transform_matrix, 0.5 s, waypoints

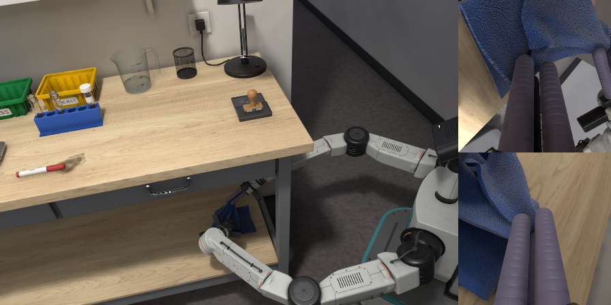R 838 193 350, 55 60 -58, 40 43 81, 8. L 783 288 310, 25 -77 -58, 64 -32 70, 9. Camera 97 1112 1605, 48 -61 -64, -83 -56 -9
right matrix: -0.732 0.397 0.554 0.838 0.681 0.426 0.595 0.193 0.000 0.813 -0.583 0.350; gripper: 0.008
left matrix: 0.730 0.636 0.251 0.783 0.547 -0.324 -0.772 0.288 -0.410 0.700 -0.584 0.310; gripper: 0.009

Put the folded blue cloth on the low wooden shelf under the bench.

right matrix: -0.733 0.410 0.543 0.827 0.680 0.442 0.584 0.182 0.000 0.798 -0.603 0.330; gripper: 0.005
left matrix: 0.737 0.623 0.264 0.774 0.572 -0.365 -0.735 0.279 -0.362 0.692 -0.625 0.296; gripper: 0.004
